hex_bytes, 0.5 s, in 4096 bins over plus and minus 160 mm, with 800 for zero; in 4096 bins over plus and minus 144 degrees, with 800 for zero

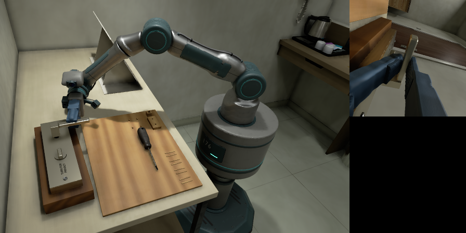R -278 532 651, 21 -4 -98, -1 -100 4, 11. Base. Camera 658, 7 59 80, 99 -11 0

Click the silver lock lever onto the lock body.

7FF76F7F8807800809FFF800800800
